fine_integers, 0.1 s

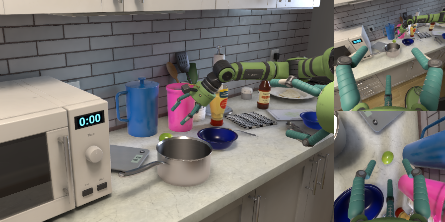R 495 -517 124, 61 -17 -78, 69 -36 62, 69. L 374 95 367, 32 -93 -18, -87 -37 32, 102. Camera 648 662 545, -8 -94 -32, -100 8 1
49524,-51743,12417,21675,13809,6121,6895,37388,9483,36687,17092,-8276,11137,10199

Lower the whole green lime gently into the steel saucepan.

50860,-52717,9851,20965,13949,5131,6894,37381,9494,36688,17084,-8283,11131,10199
